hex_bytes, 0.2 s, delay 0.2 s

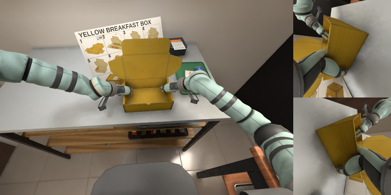R 114 522 420, 1 85 52, -100 0 1, 5, tips 10 33 103, 17 49 104, 3 51 105. L -109 522 401, -10 85 51, -98 0 -19, 4, tips 11 -34 103, 18 -50 104, 4 -51 106. Base. Camera 1403, 0 81 58, 100 -1 0

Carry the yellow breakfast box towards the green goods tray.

7F27FE7F7800800800F427E773284C80386882E807855827800800800800800800FFF800800800800800800800800800800800800
